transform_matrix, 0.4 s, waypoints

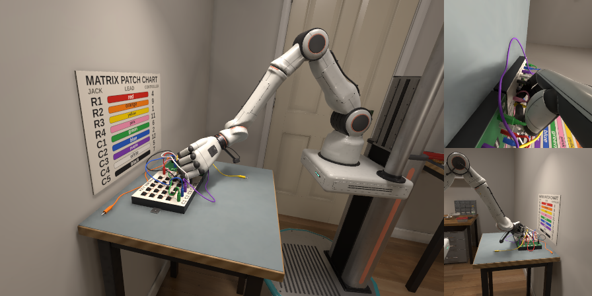R 749 175 42, 84 -6 -54, 8 100 0, 0, tips 20 56 154, 26 80 157, 9 64 92, -14 60 82, -31 58 74. Base. Camera 587 861 413, 0 -94 -34, -100 -3 9
matrix: -0.541 0.075 0.838 0.749 0.041 0.997 -0.063 0.175 -0.840 0.000 -0.542 0.042; gripper: 0.000; thumb: 0.020 0.056 0.154; index: 0.026 0.080 0.157; middle: 0.009 0.064 0.092; ring: -0.014 0.060 0.082; little: -0.031 0.058 0.074
base: 0.000 0.000 0.000

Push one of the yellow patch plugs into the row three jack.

matrix: -0.539 0.067 0.839 0.744 0.030 0.998 -0.060 0.173 -0.841 -0.007 -0.540 0.028; thumb: 0.028 0.080 0.140; index: 0.031 0.057 0.142; middle: 0.009 0.064 0.090; ring: -0.014 0.061 0.080; little: -0.031 0.059 0.072
